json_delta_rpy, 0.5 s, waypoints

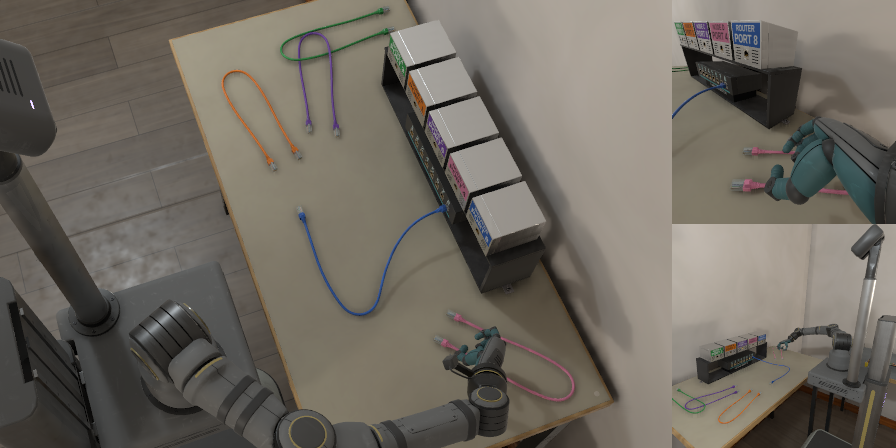R 559 -103 853, -20 58 -79, 95 32 0, 11, tips 14 23 90, 15 56 92, 5 36 62. Base. Camera 124 -491 2351, 17 42 -89, 94 -35 2

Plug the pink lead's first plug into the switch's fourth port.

{"arm": {"position": {"x": -7.4, "y": -9.1, "z": -11.5}, "rotation": {"roll": 0.2, "pitch": 0.1, "yaw": 7.2}, "thumb": {"thumb_x": 0.0, "thumb_y": -0.4, "thumb_z": 0.0}, "middle": {"middle_x": 0.0, "middle_y": 0.2, "middle_z": -0.5}}, "base": {"forward": -0.1, "left": -0.1, "turn_left": 0.0}}
